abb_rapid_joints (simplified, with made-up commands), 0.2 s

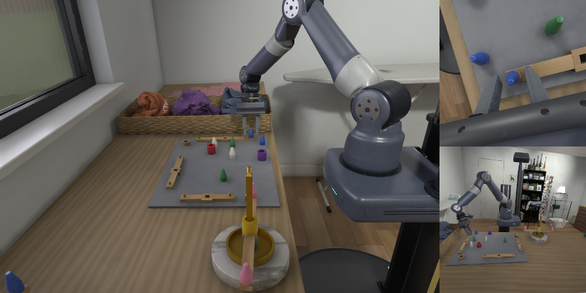R joints 51 54 76 14 66 32, 387 -324 42, 0 34 -94, 100 1 0, 36. Torso joints 478. Camera 422 775 524, 8 -89 -44, -100 -6 -5
MoveAbsJ [50.7,54.1,75.8,13.6,66.3,31.7], v10, fine, tool0;
g_MoveTo 36.1;
Set_torso [478.5];

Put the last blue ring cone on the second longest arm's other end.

MoveAbsJ [51.3,52.1,74.5,13.1,69.7,32.0], v150, fine, tool0;
